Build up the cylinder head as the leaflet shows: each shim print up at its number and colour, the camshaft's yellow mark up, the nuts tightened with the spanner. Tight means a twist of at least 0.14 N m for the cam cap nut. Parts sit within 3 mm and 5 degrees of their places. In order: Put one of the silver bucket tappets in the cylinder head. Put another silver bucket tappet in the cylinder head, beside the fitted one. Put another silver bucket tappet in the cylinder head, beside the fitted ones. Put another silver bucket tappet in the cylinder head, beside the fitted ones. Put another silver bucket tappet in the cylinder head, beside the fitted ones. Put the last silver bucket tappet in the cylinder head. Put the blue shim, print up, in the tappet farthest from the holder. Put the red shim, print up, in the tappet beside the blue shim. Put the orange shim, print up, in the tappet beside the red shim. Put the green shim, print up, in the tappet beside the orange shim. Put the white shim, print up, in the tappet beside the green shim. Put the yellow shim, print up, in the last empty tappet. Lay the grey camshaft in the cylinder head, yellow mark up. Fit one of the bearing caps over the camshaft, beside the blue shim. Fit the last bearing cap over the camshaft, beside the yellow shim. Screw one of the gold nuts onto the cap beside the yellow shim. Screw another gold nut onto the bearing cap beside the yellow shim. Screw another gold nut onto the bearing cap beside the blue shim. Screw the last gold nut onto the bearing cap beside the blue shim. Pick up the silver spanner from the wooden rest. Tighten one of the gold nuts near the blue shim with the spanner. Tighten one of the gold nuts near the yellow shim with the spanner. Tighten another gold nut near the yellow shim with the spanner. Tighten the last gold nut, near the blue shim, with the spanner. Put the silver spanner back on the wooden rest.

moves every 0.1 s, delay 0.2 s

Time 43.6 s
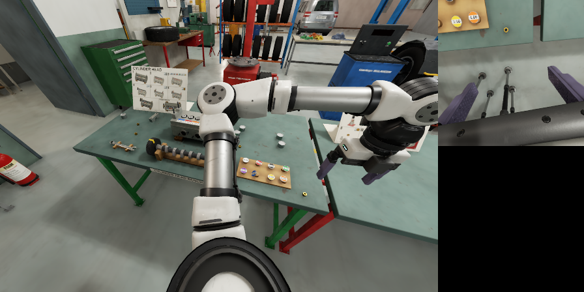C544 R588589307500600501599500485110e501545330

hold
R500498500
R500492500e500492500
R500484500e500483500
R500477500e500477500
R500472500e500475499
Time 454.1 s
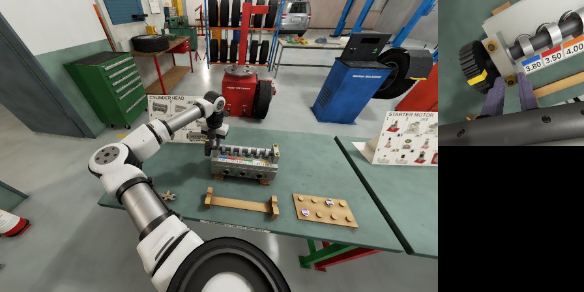C544 R497623375499600500597501475021e437573308

R500500500500440500500
R500500500500440501500
R500500500500440500500
R500500500500440500500e499499499
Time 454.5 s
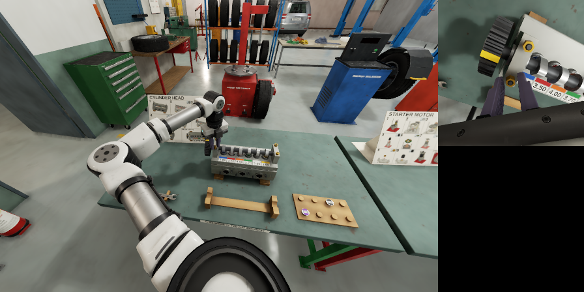C544 R497623375499600499575501566021e437571307

R500500500500440500500
R500500500500441500500
R500500500500441500500
R500500500499440500500
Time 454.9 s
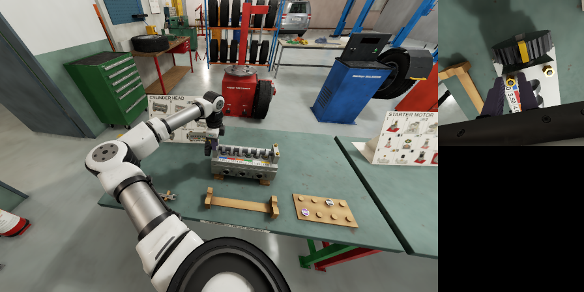C544 R497624375500600499510501599021e437571307

R500500500499440500500
R500500500500440501500
R500500500500440501500e500495499
R500500500500440500500
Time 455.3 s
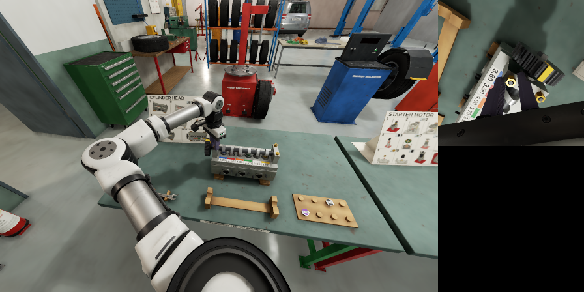C544 R497624375501600500424501565021e437567306

R500500500500440500500
R500500500500440500500
R501500500500440500500
R500499500500440500500
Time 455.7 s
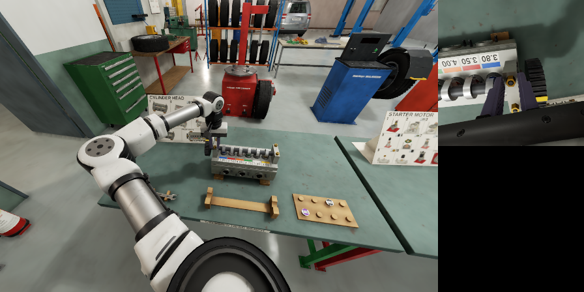C544 R497624375501600501400501495021e437565306

R500499501500440501500e502493500
R499500500499440501500
R500500500499440500500
R500500500500440500500
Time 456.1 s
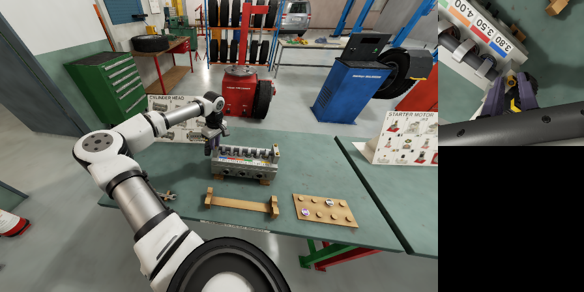C544 R497623375500600501448501414021e438561306

R500500500500440500500
R500500500500441500500
R500500500500444500500
R500500500500464500500e502496501
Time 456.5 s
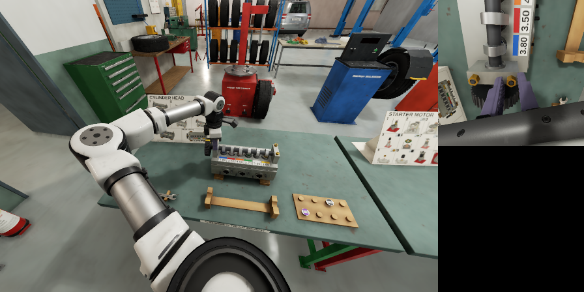C544 R497623375500600501531501405021e439556305

R500500500500486500500
hold
hold
R500500500499500500479
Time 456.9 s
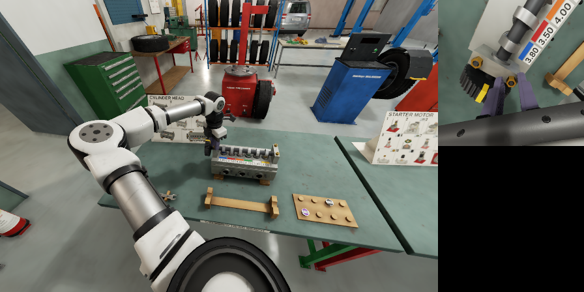C544 R497624375499600501560501420021e439555305

hold
R500500500
hold
hold
hold
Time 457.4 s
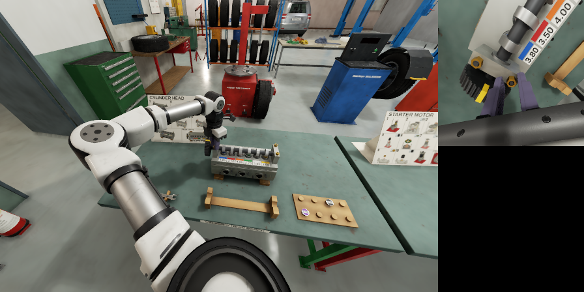C544 R497624375499600500560500420016e440555306

R499500500501504500500
R499500500501523500500
R500500500500544500500
R500500500500555500500
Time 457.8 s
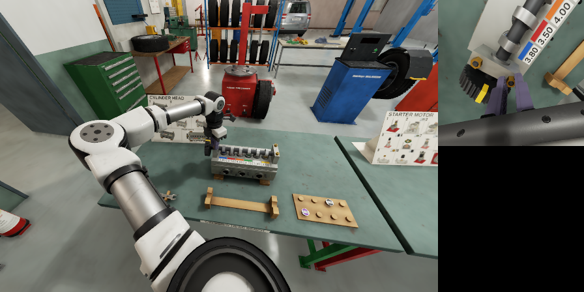C544 R497624375499600500558501419013e439555305

R500500501500558500500
R500500501501558500500
R500500501501558499500
R501500500500558499500
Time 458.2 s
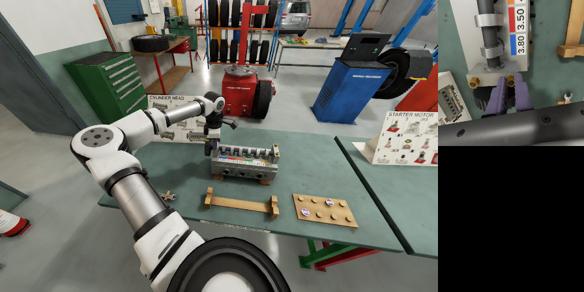C544 R497624375499600500480500402012e438559306

R501500500500557499500
R501500500501557499500
R501500500501558499500
R501500500500558499500
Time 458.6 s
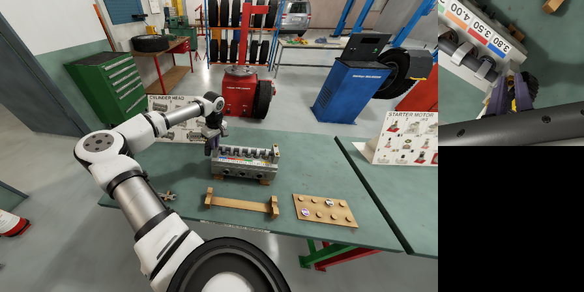C544 R497624375500600500415500448012e437563306

R501500500500558500500
R501500500500558499500
R500500500500558499500
R500500500500557499500
